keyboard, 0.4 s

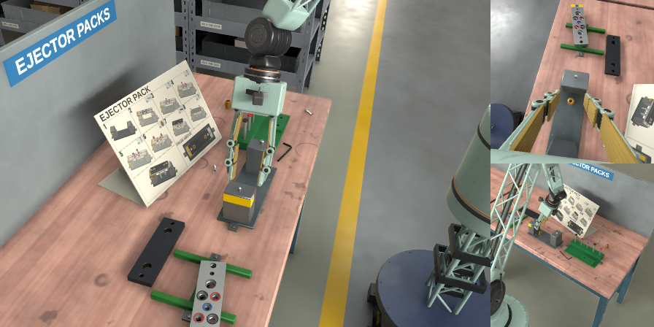R 47 712 849, -9 92 -38, -97 1 25, 64. Camera 821, 4 63 78, 100 -6 0

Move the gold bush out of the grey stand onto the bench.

> a2 f16 s4 x28
